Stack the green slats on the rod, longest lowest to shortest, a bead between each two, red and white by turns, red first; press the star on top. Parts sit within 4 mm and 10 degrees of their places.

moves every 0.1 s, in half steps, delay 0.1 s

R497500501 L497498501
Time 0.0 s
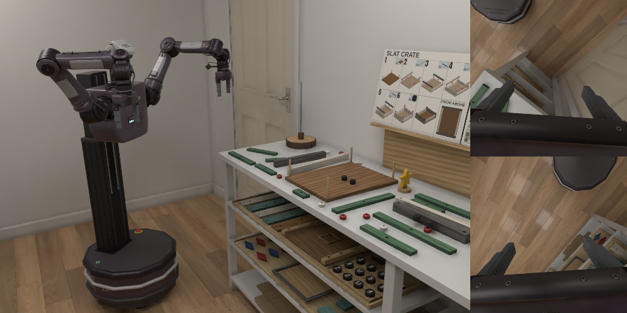C518 R382604693500600500540500592110e307538705 L480604860500600500540500591110e406538878

R497496501 L497494501
R497484501e503484499 L497484501e504486498
R498470499e504470498 L498470499e503470499
R497458501e503458499 L498458499e504460498
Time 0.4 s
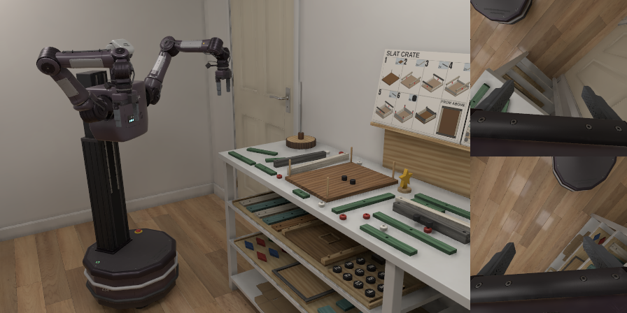C518 R382601693500600500540500592110e307536705 L480602860500600500540500591110e406536878

R497450501e504454505 L497450501e502456492
R497450501e504454505 L497450501e502456492
R497454501e505456503 L497454501e503458495
R498458499e504458500 L497456501e502460497
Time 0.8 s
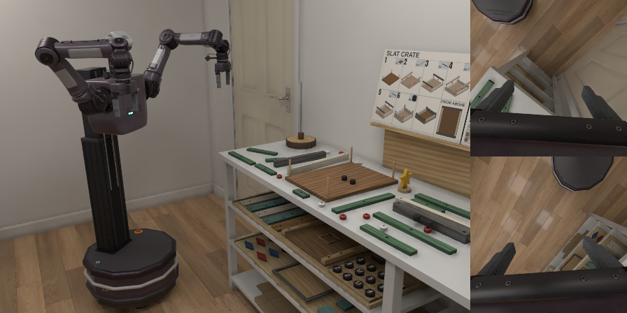C518 R382591693500600500540500592110e307527706 L480591860500600500540500591110e406527877

R498460499e504460498 L497458501e504460498
R497460501e504460498 L498460499e503460499
R497458501e503458499 L498460499e504460498
R496458500e503458499 L497458501e504460498
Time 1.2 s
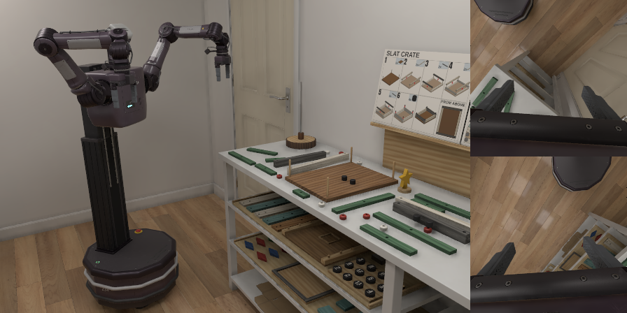C518 R382582693500600500540500592110e307518706 L480582859500600500540500591110e406518877

R497460498e503460499 L497458501e503460499
R498462499e504460498 L497460501e503460499
R497466501e503462495 L497466501e503462502
R497476501e501468489 L497476501e503470506
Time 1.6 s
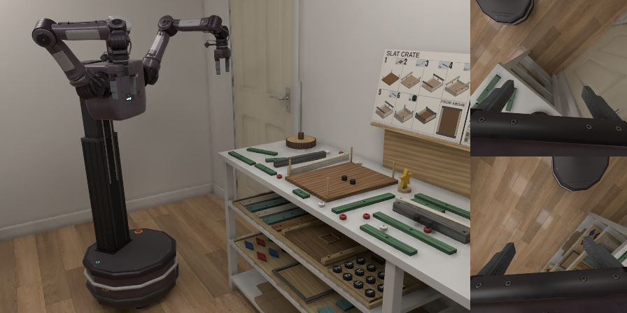C518 R382573693500600500540500592110e307509706 L480573860500600500540500591110e406509877

hold
hold
hold
L498496499
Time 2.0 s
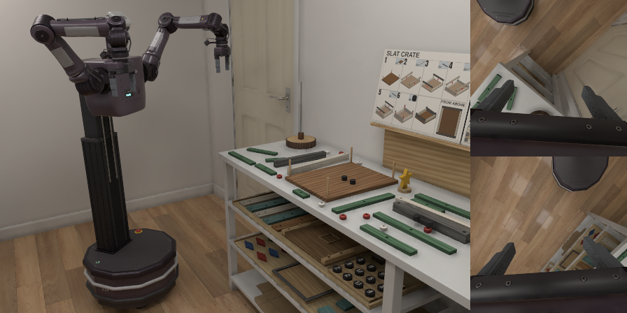C518 R382571693500600500540500592110e307505704 L480572860500600500540500591110e406505878

hold
hold
R497498498
R497496494499496497500
R496494486498494495500
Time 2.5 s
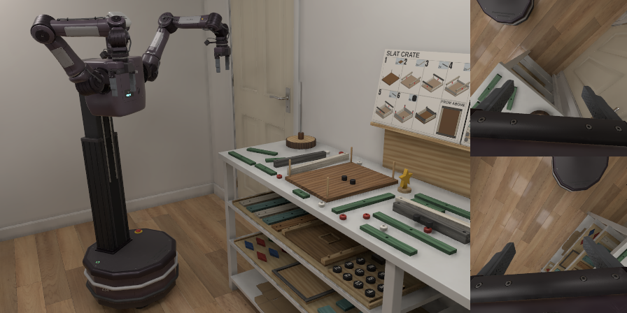C518 R382571693500600500540500592110e307505705 L480571859500600500540500591110e406505878

R494494478498490492500
R493494471495486488500
R492492466494484485500
R491492458494482483500
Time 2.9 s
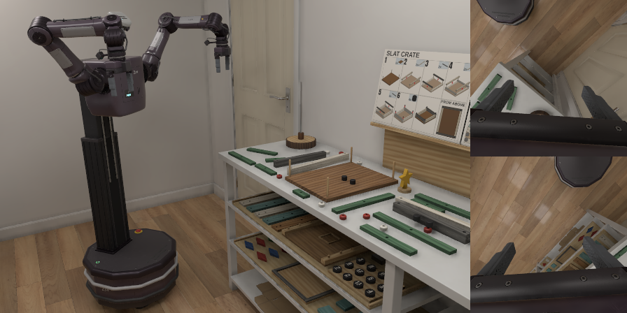C518 R382570688506600498533500594110e303507704 L480571860500600500540500591110e406505878

R490492453492478482500
R488494447489474482500
R489496443488470481500 L497498501
R488498440484468479500
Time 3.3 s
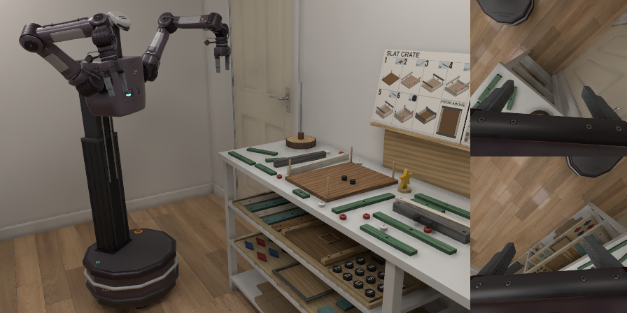C518 R380569678520598495517502599110e294514702 L480571859500600500540500591110e406505878

R489502439482466478500
R491506440480464479500e460554485
R493508439474464481500e465560480
R500512440471462482500e472564477
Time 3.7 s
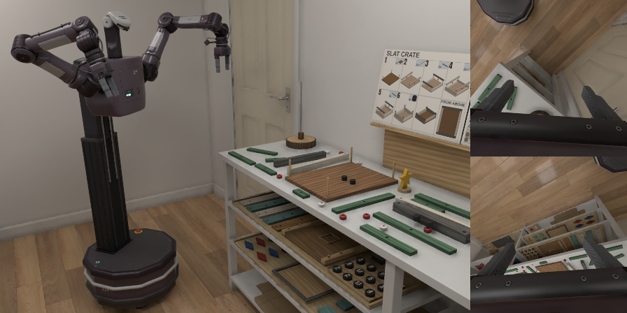C518 R378569664537592490492514599110e285525699 L480571859500600500540500591110e406505878

R505518443468460484500e477566476
R511522444465458485500e484568475
R520522449463456488500e491568472
R527522456459456491500e502566469
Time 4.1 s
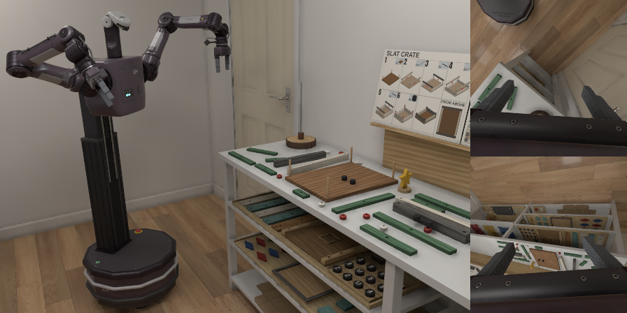C518 R380573651553583484466538586110e279539694 L480571859500600500540500591110e407505878

R535522458456458493500e510566466
R543520465453458494500e519562467
R551516471451458497500e523554467
R556510474449458501500e529548466
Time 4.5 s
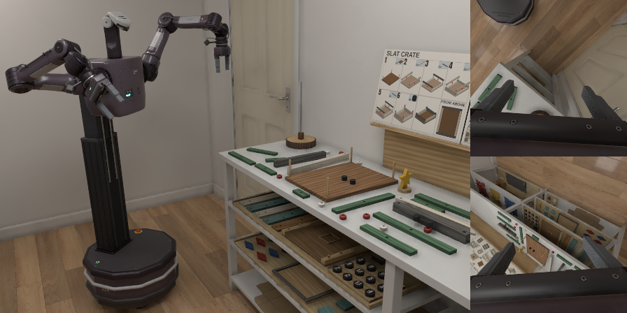C518 R388579641564574478445564554110e281554687 L480571859500600500540500591110e406505878

R560506479446460502500e535544467
R563500485444462505500e537534468
R563494490443462507500e541524468
R562488492444464510500e545516470
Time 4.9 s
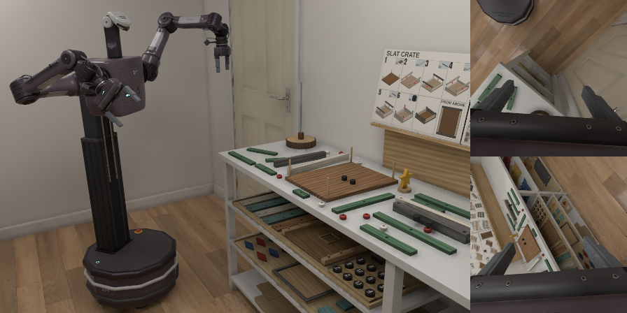C518 R401580636571565471434575506110e288563681 L480571859500600500540500591110e406505878

R559482494444468510500e543510474 Le503500495
R555480497445472512500e539504476
R550474496446476513500e538496478
R545474498448478514500e536494481
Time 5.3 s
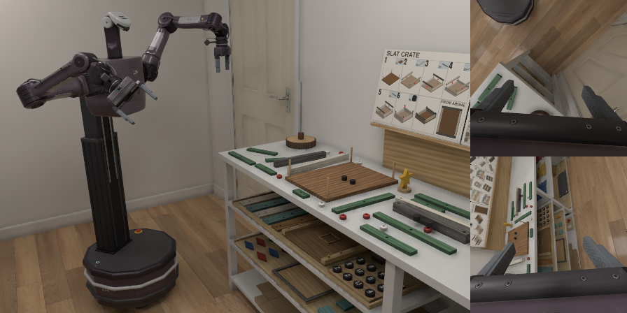C518 R415577634574557464433561459110e297565675 L480571859500600500540500591110e406505878

R540468498451480514500
R533470498455482514500
R529470498458486513500
R523470499464488512500e525488493
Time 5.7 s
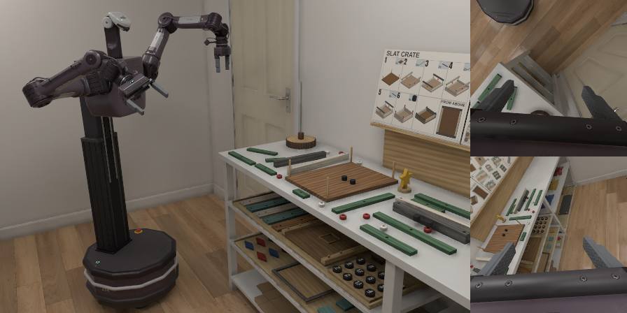C518 R424572633574550456436533431110e304564672 L480571859500600500540500591110e406505878

R519472499469490510500e522488494
R514476499472494509500e519490495
R510482499477496508500e516494495
R506486501485496506500e513494498
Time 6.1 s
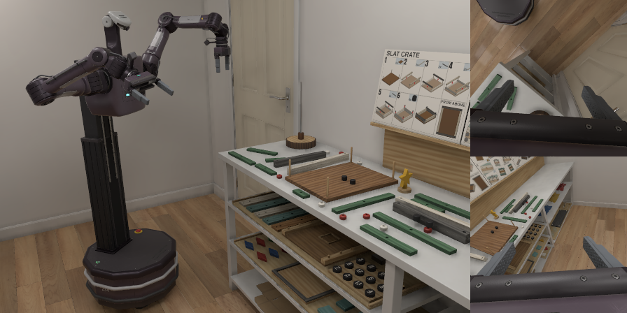C518 R429566632574545449440508421110e308562670 L480571859500600500540500591110e406504878

R503490499491498504500e504488500 Le505502496
hold
R497492501
R498498503498500499500
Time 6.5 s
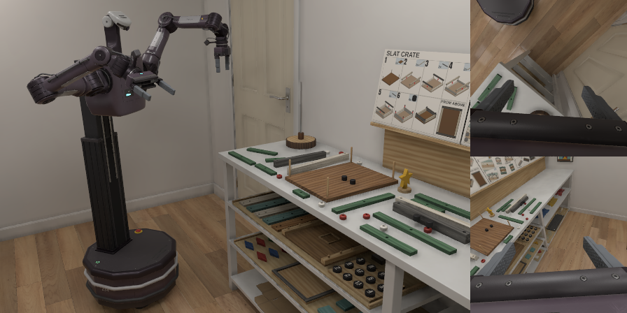C518 R431564632573543447441500419110e309560670 L480571859500600500540500591110e406505878

hold
R497498501
hold
L497500505498502499500
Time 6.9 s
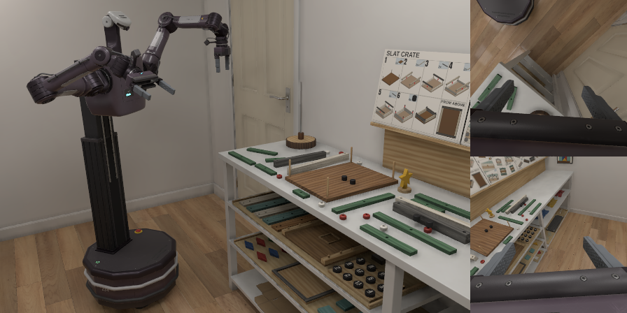C518 R431564632573542447441500419110e309560670 L480571859500600500540500591110e406505878

L498500512497502498500
R498498503 L498502520495504497500
L499504527493506496500
L497506533490508494500
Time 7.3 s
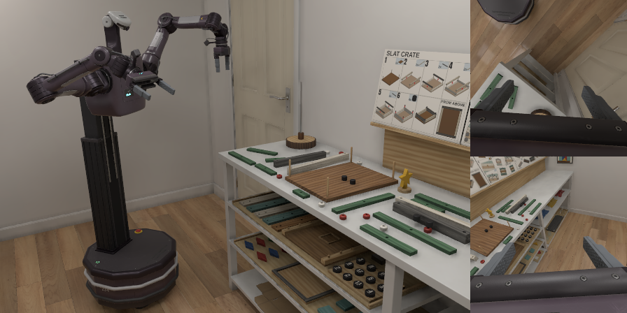C518 R430564632573542447441500419110e309560670 L480572862501600497543502590110e405505881

L498510536488512493500
L497514537486514492500
L498520536484516491500
L497526533483520490500
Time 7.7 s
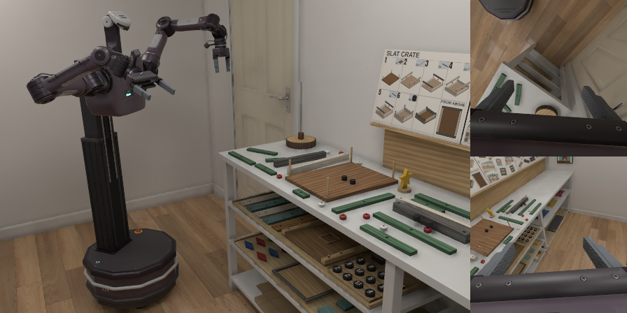C518 R431564632573542447441500419110e309560670 L480574870506599487551508586110e401510890

L499534527482522487500
L502540517478526485500
L503546506478530483500
L505550491477532480500
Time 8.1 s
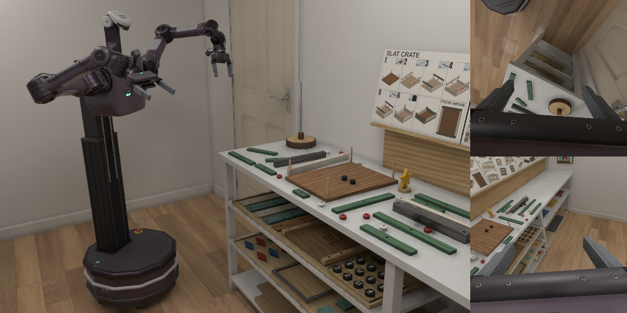C518 R431564632573542447441500419110e309560670 L480582874512595470567514572110e397520902

L508552474478536478500
L513554457477540476500e508578534
L519564442480546470500e519590531
L526578430485552462500e528596523
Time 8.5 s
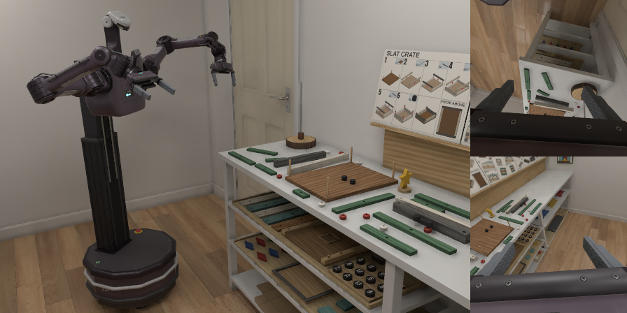C518 R431564632573542447441500419110e309560670 L483595867516585450588511547110e395536912

L529590416491558456500e540594511
L529594399497562452500e555592497
L528588382502564448500e563582485
L522576363505566443500
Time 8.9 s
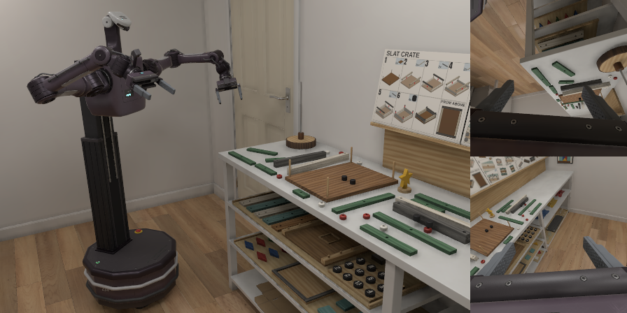C518 R431564632573542447441500419110e309561670 L490615847517576438598481503110e404557914

Re504498500 L514562349507568439500e572562463
L504550343509568439500e574550455
L497534342510568437500e574532446
L488526346513566436500e574522438
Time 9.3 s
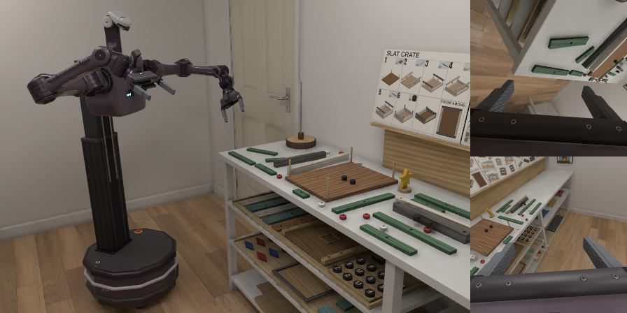C518 R431564632573542447441500419110e309561670 L493628814516572433568443455110e419570907

L480516353514564434500e569508435
L476510364516562435500e564496433
L473504377518560436500e558490430
L470502391519558437500e555480428
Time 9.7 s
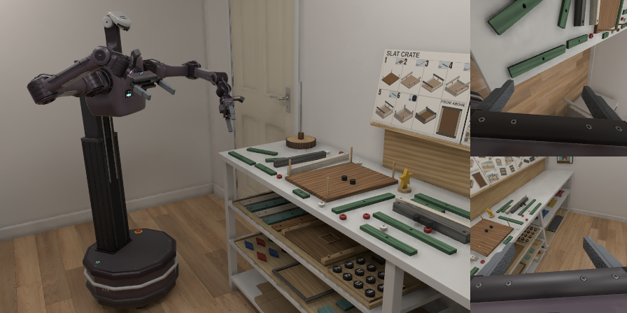C518 R431564632573542447441500419110e309561670 L489632782518572433506431428110e434572893

Re506494501 L472502408518554439500e546472434
L476500424519548442500e536470436
L478496437519544446500e530464439
L479498451519540451500e524466445
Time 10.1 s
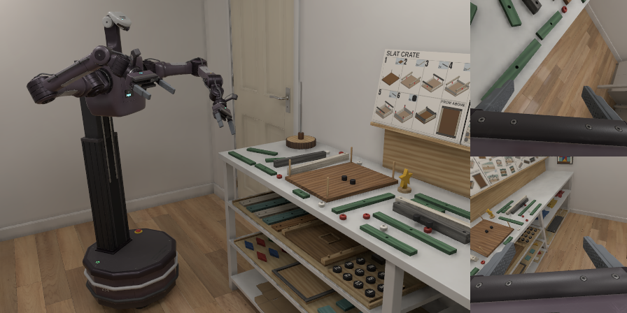C518 R431564632573542447441500419110e309560670 L484632761524572436449453428110e444566879

L485496462517534454500e517468454
L489498471515530460500e513468457
L494498478514526467500e509474464
L495496484511520472500e506474469
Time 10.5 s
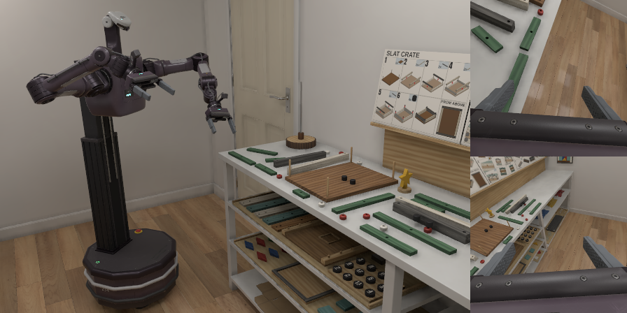C518 R430564632573542447441500419110e309560670 L481632753532572438421484441110e448559868

L496498491509514480500e504480477
L498496496505510487500e503488483
L498498499502506492500
hold
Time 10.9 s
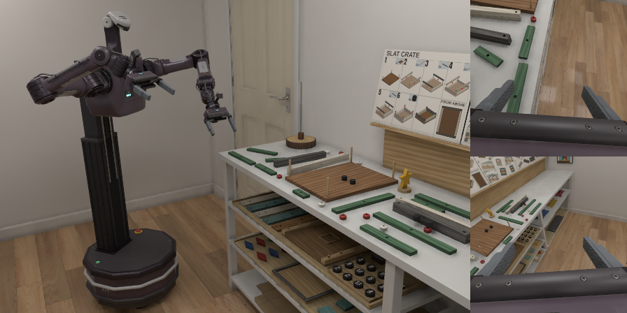C518 R430564632573542447441500419110e309560670 L481631750536571439414499449110e449554864

hold
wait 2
L500498504
L499496506
L497496505
